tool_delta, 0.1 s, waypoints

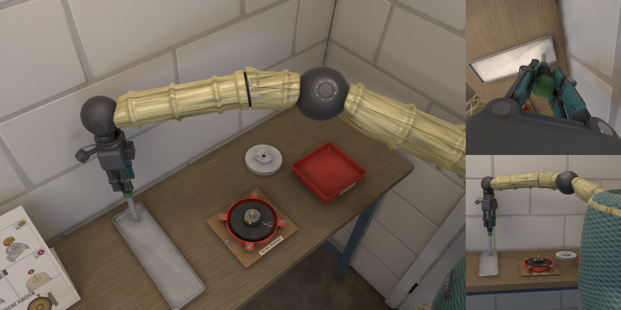R -290 840 642, 0 100 -1, -8 1 100, 27. Base. Camera 1042, 0 76 65, 100 0 0

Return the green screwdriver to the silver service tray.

R500501500500500500529 B501500500
